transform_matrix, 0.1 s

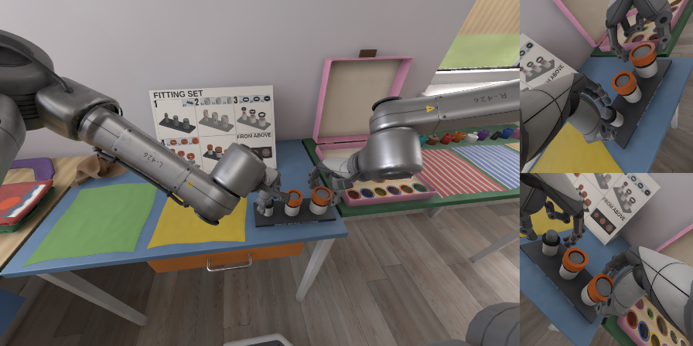R 476 -242 841, 0 0 -100, 97 24 0, 60, tips 12 13 134, 26 89 135, 7 89 136, -11 44 71. L 481 -84 823, 0 0 -100, -85 52 0, 50, tips 13 -18 134, 26 -83 135, 7 -84 135, -11 -44 71. Base. Head -8 42. Camera 138 -13 1250, 73 -10 -67, -14 -99 0
right matrix: -0.241 0.970 0.004 0.476 0.970 0.241 0.003 -0.242 0.002 0.004 -1.000 0.841; gripper: 0.060; thumb: 0.012 0.013 0.134; index: 0.026 0.089 0.135; middle: 0.007 0.089 0.136; ring: -0.011 0.044 0.071
left matrix: -0.525 -0.851 -0.002 0.481 -0.851 0.525 0.002 -0.084 0.000 0.003 -1.000 0.823; gripper: 0.050; thumb: 0.013 -0.018 0.134; index: 0.026 -0.083 0.135; middle: 0.007 -0.084 0.135; ring: -0.011 -0.044 0.071
base: 0.000 0.000 0.000
head: -0.139 0.731

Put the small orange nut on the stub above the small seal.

right matrix: -0.241 0.970 0.004 0.476 0.970 0.241 0.002 -0.242 0.001 0.004 -1.000 0.841; thumb: 0.012 0.012 0.134; ring: -0.011 0.043 0.071
left matrix: -0.525 -0.851 -0.002 0.482 -0.851 0.525 0.003 -0.083 -0.001 0.003 -1.000 0.858; thumb: 0.014 -0.018 0.134; index: 0.026 -0.084 0.135
head: -0.136 0.730
